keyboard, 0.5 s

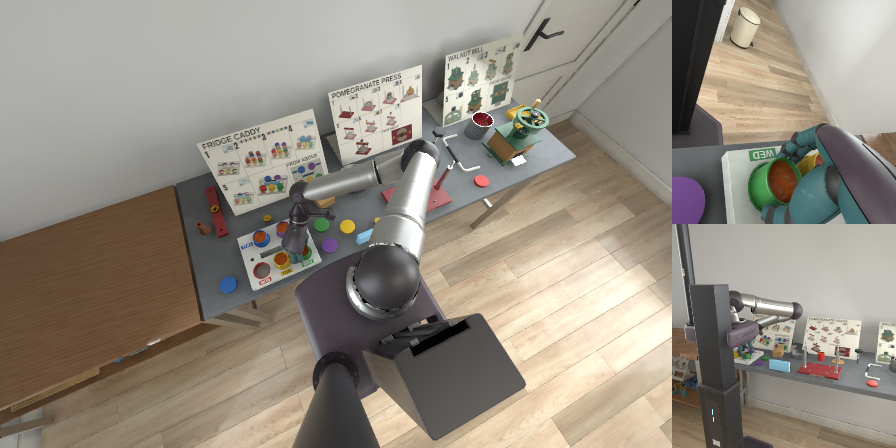R -121 851 294, 0 100 0, -28 0 -96, 49, tips 15 13 124, 24 77 126, 6 76 126, -10 43 56, -22 42 51. Base. Camera 903, 0 90 43, 100 0 0

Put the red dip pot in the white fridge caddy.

> d28 r42 w32 e10 z34 thumb 0 -14 0 index 0 18 0 middle 0 18 0 ring 1 -1 4 little 0 -2 4
